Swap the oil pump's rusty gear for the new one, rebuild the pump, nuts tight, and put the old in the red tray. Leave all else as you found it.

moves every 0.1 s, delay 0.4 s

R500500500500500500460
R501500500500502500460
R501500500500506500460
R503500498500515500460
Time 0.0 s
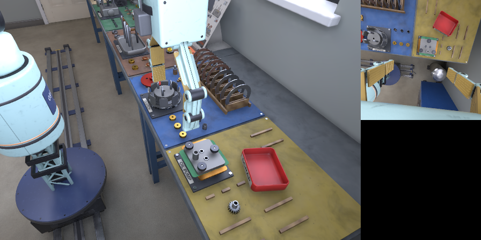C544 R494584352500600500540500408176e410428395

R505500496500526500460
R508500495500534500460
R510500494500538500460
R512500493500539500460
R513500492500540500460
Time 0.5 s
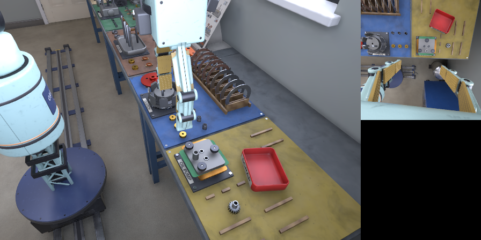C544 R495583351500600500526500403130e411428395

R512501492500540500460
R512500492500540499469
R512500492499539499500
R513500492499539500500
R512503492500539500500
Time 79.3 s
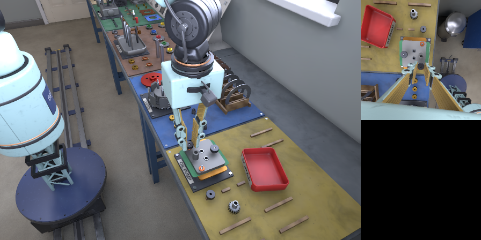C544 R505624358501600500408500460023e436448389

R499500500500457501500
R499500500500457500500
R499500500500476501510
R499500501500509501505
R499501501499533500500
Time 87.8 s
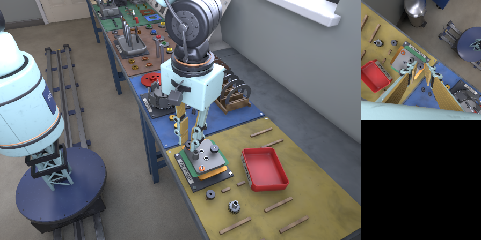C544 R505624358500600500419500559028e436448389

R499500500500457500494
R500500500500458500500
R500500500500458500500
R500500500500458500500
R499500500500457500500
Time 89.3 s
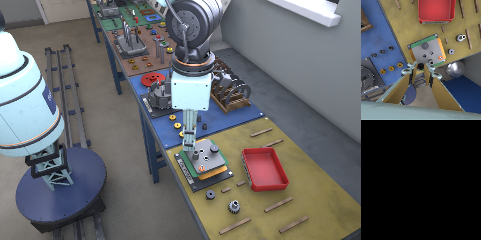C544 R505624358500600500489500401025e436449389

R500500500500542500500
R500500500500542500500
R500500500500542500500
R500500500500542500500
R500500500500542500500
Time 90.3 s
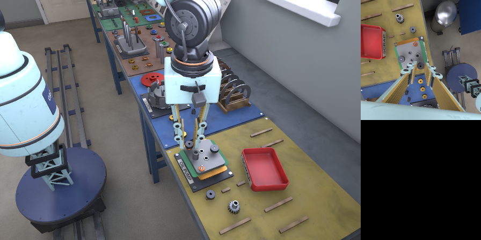C544 R505624358500600500400500503028e436448389

R500500500500500500500
hold
R500500500500491500492
R500500500500475500500
R501500499500462500500
R499500500500458500500
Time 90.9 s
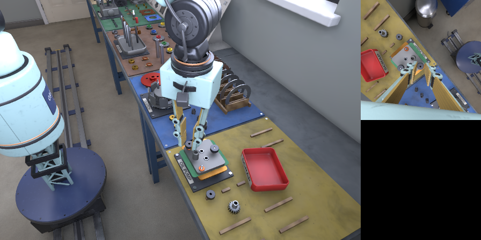C544 R505624358500600500409500540028e436448389

R499500500500458500500
R500500500500458500494
R500500500500458501500
R500500500500458500500
R500500500500458500500
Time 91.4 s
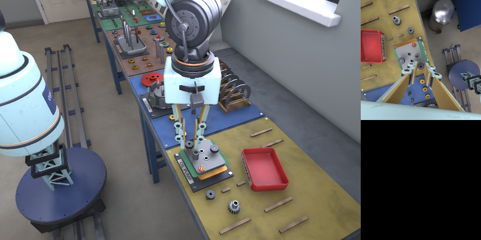C544 R505624358500600500400500496024e436448389

R500499500500458500500
R500499500500458500500
R500498500500458500500
R500498500500458500500
R500498500500467500500
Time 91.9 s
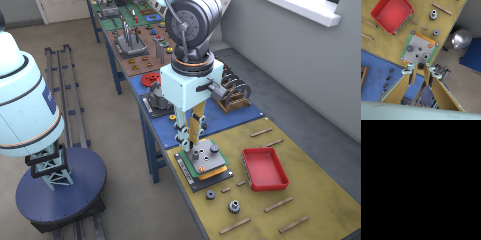C544 R505624358500600500430500428024e436448389

R500499500500483500500
hold
hold
R500493500500500500500
R500486500
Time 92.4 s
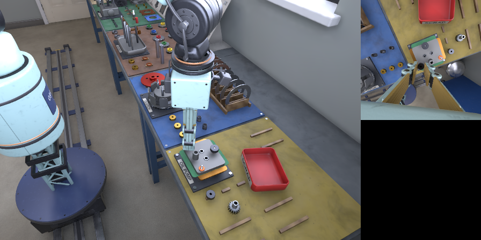C544 R505623358500600500494500400024e435448389

R500480500
R500479499
R502486498500502501500
R505493495500506500500
R512500488500515500500
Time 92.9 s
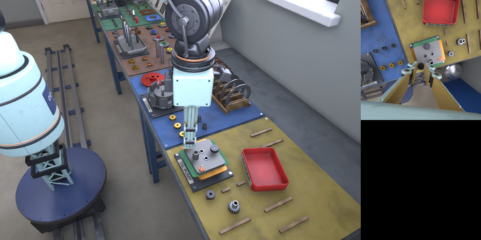C544 R505620358500600500499500400024e434447390

R519500479500525500500
R527501470500534500500
R532502466500540500500
R534501464499543499500
R534503464499543498500
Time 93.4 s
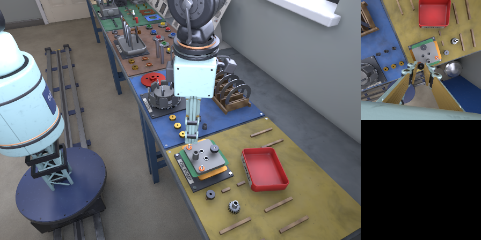C544 R507614356500600500489500401024e432445390

R530511467498538498500
R524521474498531498500
R516533484498520498500
R508540491498510498500
R503539497499504498500
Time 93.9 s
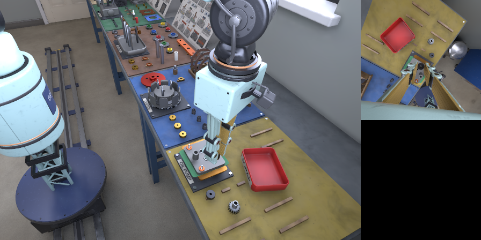C544 R523614339498600501427500431024e441457380

R500533500
R500521500
R500513500
R499506500
R499502501499500500511
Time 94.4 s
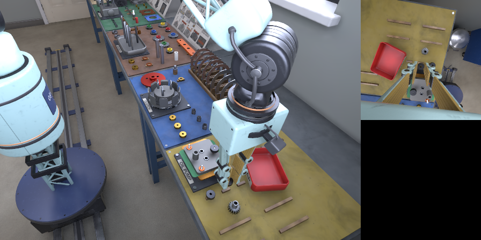C544 R530630331499600501409500459024e450471373

hold
hold
hold
hold
hold
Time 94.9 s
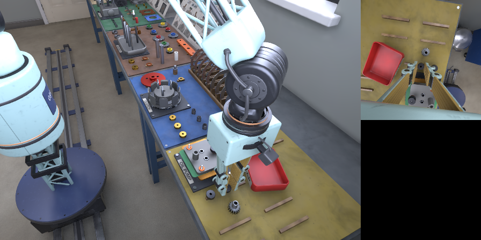C544 R530637331500600500409500459024e452474372

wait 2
R500493500
R500485500
R500470500
R500462500
R500458501501504500500
R499464502501509500500
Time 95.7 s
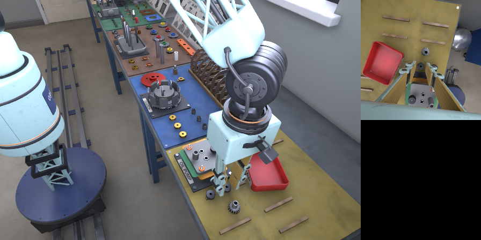C544 R530636331500600500409500459035e451474373

R499477506501521501500
R497489512500532501500
R496498517500539501500
R494500519500540500500
R495500520501540500500
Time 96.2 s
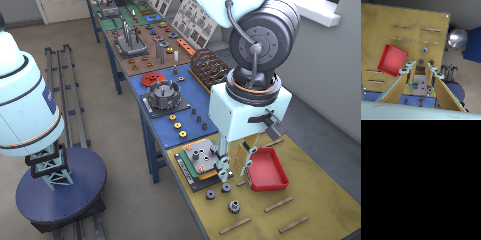C544 R530618331501600500407501465035e445464376

R494500520501540500500
R494499520501541501500
R494499520500541501500
R495500520500541500500
R494501520501540500500
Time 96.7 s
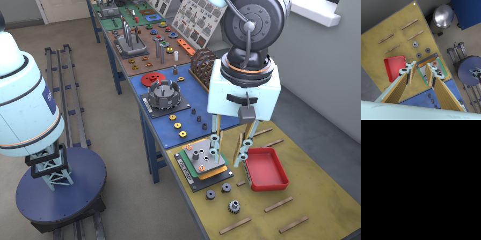C544 R528616340501600500404501528035e443459381

R494500518501540500500
R496500516501539500500
R497504512501531501500
R498511507501520501500
R499519503500510501500
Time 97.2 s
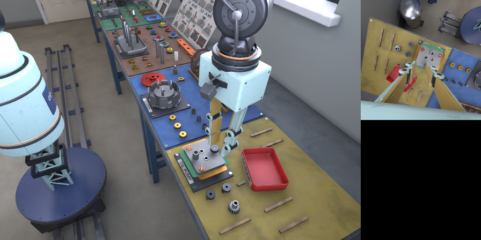C544 R525616350501600499448501585035e442455387

R499520501500503500500
R500516500
R500511499
R500505500
R500501500500500500477
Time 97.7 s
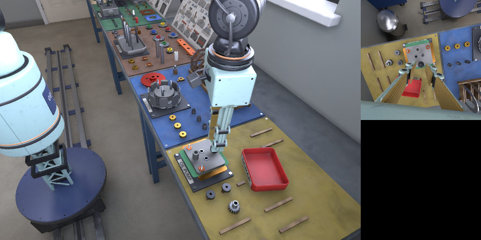C544 R523620355500600500493500600035e443455389

hold
hold
hold
hold
hold
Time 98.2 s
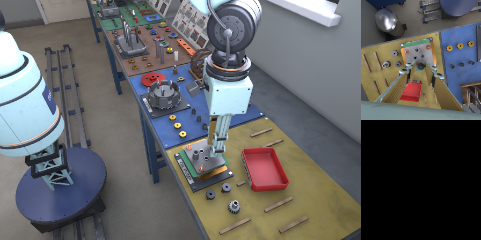C544 R523625355500600500493500600034e445458388

R500500500500483500500
R500500500500466500500
R500500500500458500500
R500500500500458500500
R500500500500458500500
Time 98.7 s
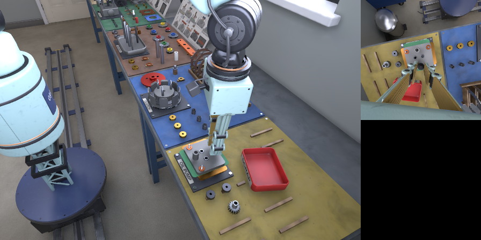C544 R523625355500600500493500600023e445458388

R500500500500458500500
R500500500500458500500
R500500500500458500500
R500500500500458500500
R500500500500457500500
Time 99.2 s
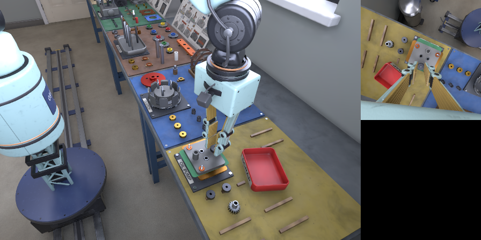C544 R523625355500600500431500573023e445458388

R500500500500457500500
R500500500500458500500
R500500500500458500500
R500500500500458500500
R500500500500458500500
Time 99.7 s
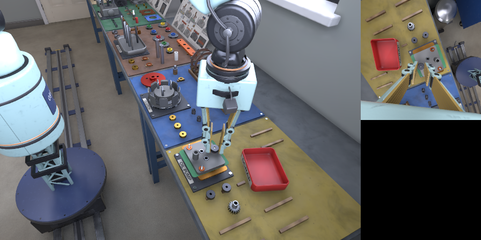C544 R523625355500600500400500505023e445458388

R500500500500458501500
R500500500500458501500
R499500500500458500500
R499500500500458500500
R499500500500457500500
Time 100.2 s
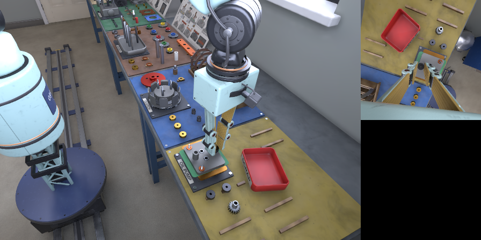C544 R523625355500600500424500435023e445458388

R499500500500457500500
R499500500500458500500
R499500500500458500500
R499500500500458501500
R499500500500458500500
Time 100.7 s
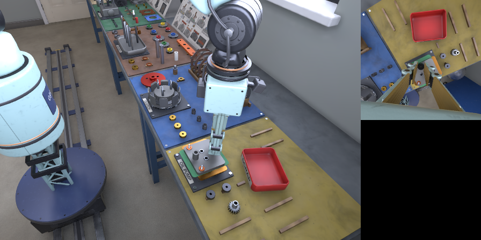C544 R523624355500600500490500401023e445458388

R499500500500458500500
R499500500500458500500
R500500500499457500500
R500500500499457500500
R500500500499458500500
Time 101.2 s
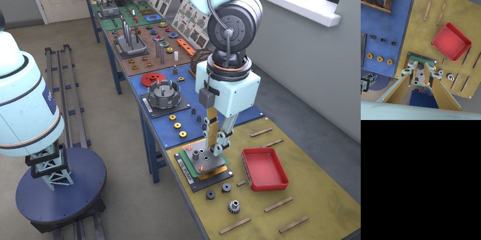C544 R523624355500600500561500421023e445458388

R500500499500458500500
R500500499500458500500
R500500499500458500500
R500500500500458500500
R500500500500458500500
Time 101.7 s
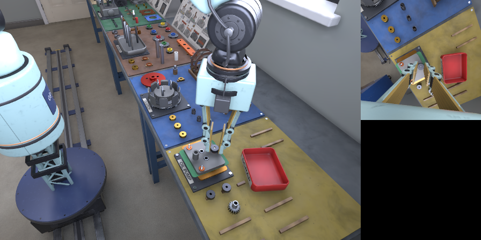C544 R523624355500600500599500485023e445458388

R500500500500458500510
R500500500500479500505
R500500500500511500500
R500500500500535500500
R500500500500542500500
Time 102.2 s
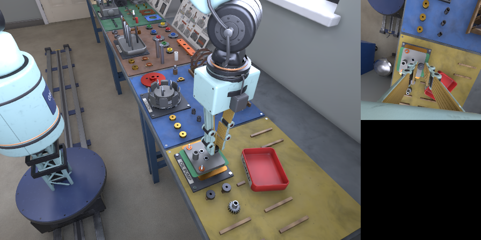C544 R523624355500600500582500557023e445458388

R500500500500543500500
R500500500500542500500
R500500500500542500500
R500500500500542500500
R500500500500542500500
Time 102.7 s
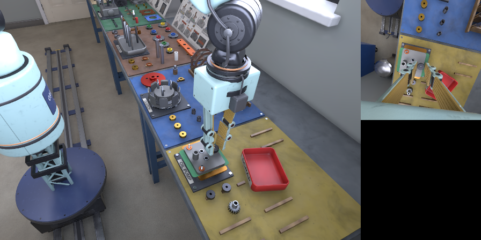C544 R523624355500600500591500541028e445458388

R500500500500542500500
R500500500500542500500
R500500500500542500500
R500500500500542501500
R500500500500543501500
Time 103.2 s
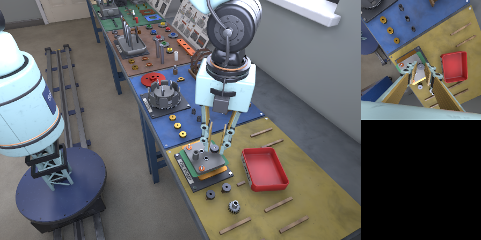C544 R523624355500600500594500467028e445458388

R500500500500542500500
R500499500500542500500
R500499500500542500500
R500500500500542500500
R500501500500542500500
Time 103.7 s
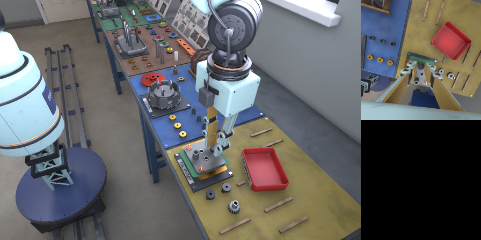C544 R523624355500600500546500411028e445458388

R500500500500542500500
R500500500500542500500
R500500500500542500500
R500500500500542500500
R500501500500542500500
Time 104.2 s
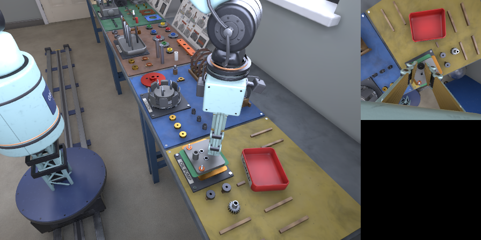C544 R523624355500600500472500404028e445458388

R500500500500542500500
R500500500500542500500
R500500500500542500500
R500499500500542500500
R500500500500543500500
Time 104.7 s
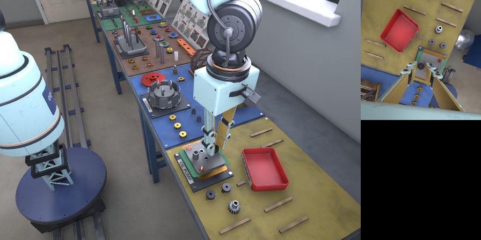C544 R523624355500600500414500449028e445458388

R500500500500543500500
R500500500500542500500
R500500500500542500500
R500500500500542500500
R500500500500542500500
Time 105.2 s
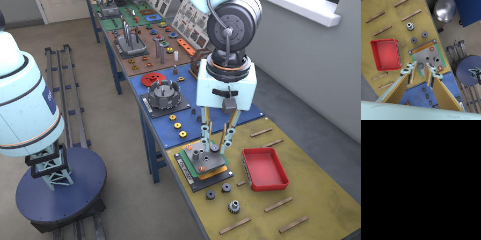C544 R523624355500600500403500523028e445458388

R500500500500542500500
R500500500500542500500
R500500500500542500500
R500500500500540500500
R500500500500527500500
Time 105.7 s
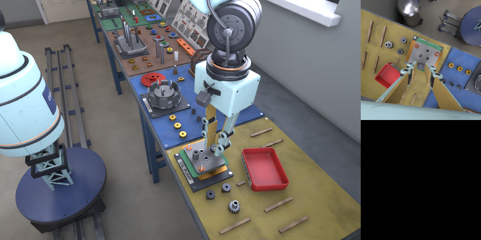C544 R523624355500600500445500584028e445458388

R500500500500511500500
hold
hold
R500500500500482500492
R500500500500466500500
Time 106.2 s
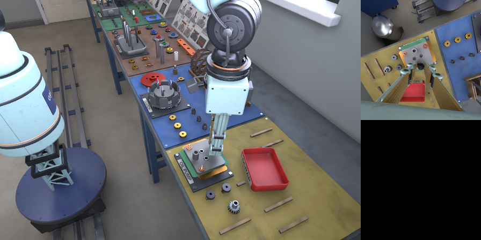C544 R523624355500600500510500599028e445458388

R500500500500458500500
R500501500500458500500
R500501500500458500500
R500500500500458500500
R500499500500458500500
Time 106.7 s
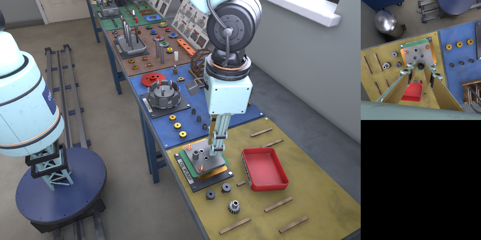C544 R523624355500600500489500599028e445458388

R500500500500458500500
R500500500500457500500
R500500500500457500495
R500500500500458500500
R500500500500458500500
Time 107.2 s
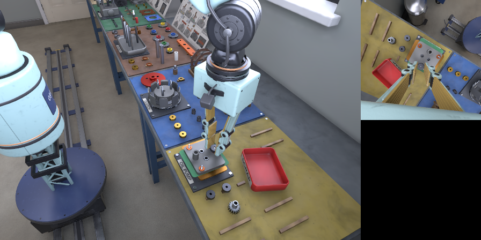C544 R523624355500600500424500564024e445458388

R500500500500458500500
R500500500500458500500
R500500500500458500500
R500500500500458500500
R500500500500458500500
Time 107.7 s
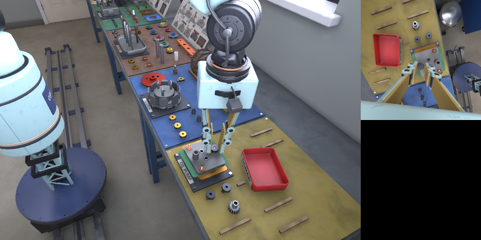C544 R523624355500600500400500494023e445458388

R500500500500458500500
R500500500500458500500
R500500500500458500500
R500500500500458500500
R500500500500458500500
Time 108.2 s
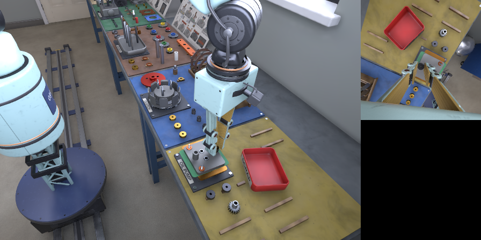C544 R523624355500600500432500427023e445458388

R499500500500458500500
R499500500500458500500
R499500500500458500500
R500500500500458500500
R500500500500457500500
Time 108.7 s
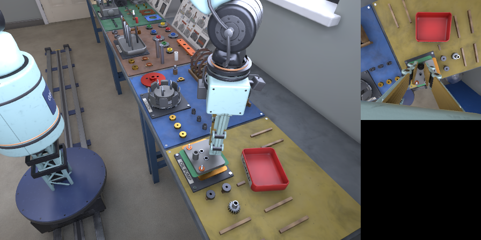C544 R523624355500600500501500400023e445458388

R500500500500457500500
R500500500500458500500
R500500500500458500500
R500500500500458500500
R500499500500458500500
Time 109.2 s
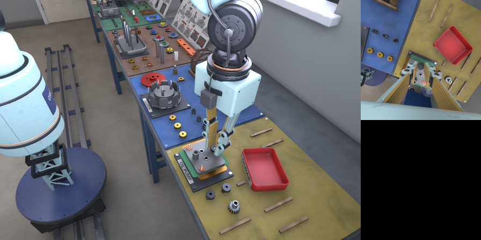C544 R523624355500600500569500428023e445458388

R500499500500458500500
R500499500500458500500
R500499500500458500500
R500499500500458500500
R500499500500458500500
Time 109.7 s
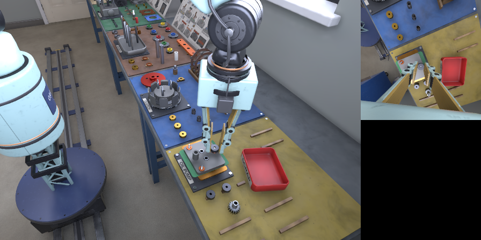C544 R523624355500600500600500496023e445458388

R500499500500470500510
R500499500500501500505
R500499500500529500500
R500500500500542500500
R500501500500543500500
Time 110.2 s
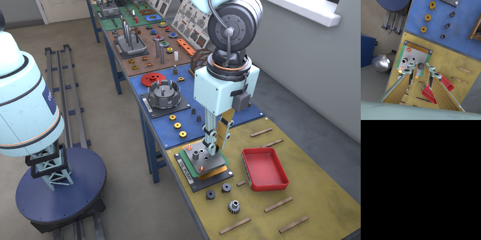C544 R523624355500600500576500566023e445458388

R500501500500543500500
R500500500500542500500
R500500500500542500500
R500500500500542500500
R500500500500542500500
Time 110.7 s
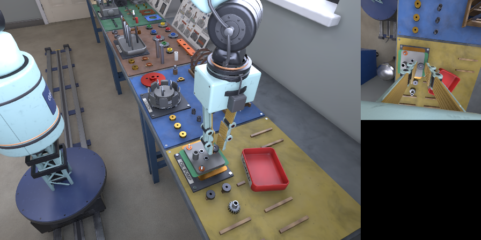C544 R523624355500600500595500532029e445458388

R500500500500542500500
R500500500500542500500
R500500500500542500500
R500500500500542500500
R500500500500542500500
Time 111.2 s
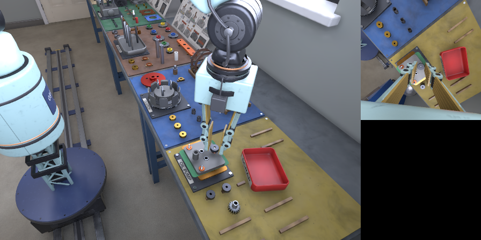C544 R523624355500600500590500457029e445458388

R500500500500542500500
R500500500500542500500
R500500500500542500500
R500500500500542500500
R500500500500542501500
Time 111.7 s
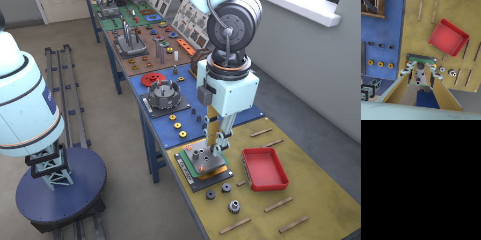C544 R523624355500600500536500407029e445458388

R500500500500542500500
R500500500500542500500
R499500500500542500500
R500500500500542500500
R500500500500542500500
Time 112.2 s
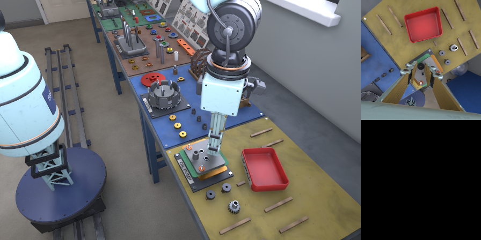C544 R523624355500600500462500407029e445458388

R500499500500542500500
R500500500500543500500
R500501500500543500500
R500500500500542500500
R500500500500542500500
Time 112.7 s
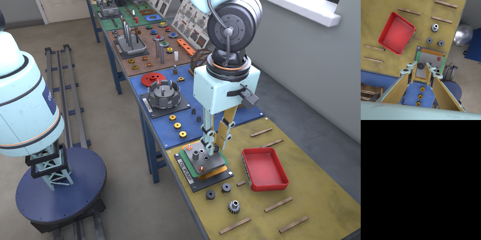C544 R523624355500600500409500459029e445458388

R500500500500542500500
R500500500500542500500
R500500500500542500500
R500500500500542500500
R500500500500542500500
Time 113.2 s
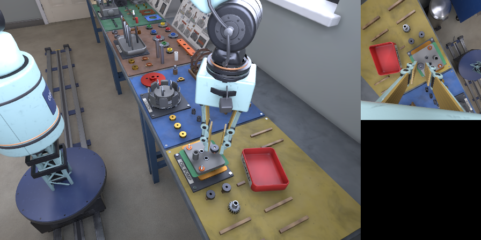C544 R523624355500600500406500533029e445458388

R500500500500542500500
R500500500500542500500
R500500500500542500500
R500500500500531500500
R500500500500515500500
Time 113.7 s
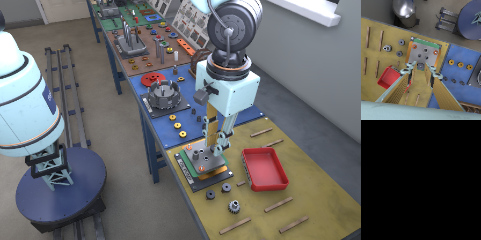C544 R523624355500600500454500589029e445458388

hold
hold
R500499500500497500492
R500499500500483500500
R500500500500467500500
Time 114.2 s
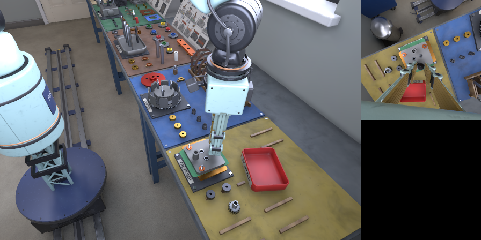C544 R523624355500600500512500599029e445458388

R500500500500459500494
R500500500500458500500
R500500500500458499500
R500500500500457499500
R500500500500458500500
